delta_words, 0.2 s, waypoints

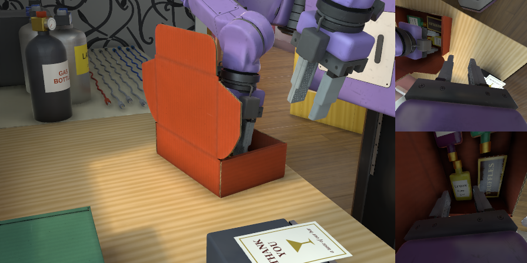R 55 331 755, -14 99 -9, 82 17 55, 54. L 162 193 624, -17 95 26, 52 31 -80, 36. Base. Camera 1119, 0 36 93, 100 0 0

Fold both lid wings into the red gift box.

R left 4 up 51 away 34 cw 1 tipright 2 L right 0 B500500500
